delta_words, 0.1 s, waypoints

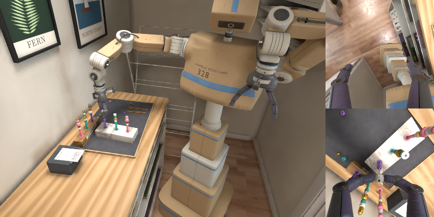R -312 650 941, 0 100 0, 53 0 -85, 16, tips 0 -18 130, 0 15 130. L 340 388 612, 0 100 0, -82 0 57, 126, tips 0 75 146, 0 -74 147. Base. Camera 806, 2 54 84, 100 -4 0

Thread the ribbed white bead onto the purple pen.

R up 1 tipaway 0 close 1t500500499 L right 0 tipaway 0 B500500500
